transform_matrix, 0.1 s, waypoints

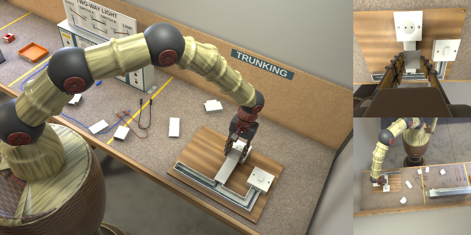R 576 -426 122, -7 -1 -100, 10 -100 0, 44. Base. Camera -166 -656 1176, 53 37 -76, 60 -80 3
matrix: 0.993 0.095 -0.066 0.576 0.095 -0.995 -0.007 -0.426 -0.067 0.001 -0.998 0.122; gripper: 0.044
base: 0.000 0.000 0.000

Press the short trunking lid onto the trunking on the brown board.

matrix: 0.992 0.093 -0.080 0.534 0.091 -0.996 -0.022 -0.511 -0.082 0.014 -0.997 0.114; gripper: 0.035
base: 0.000 -0.001 0.000
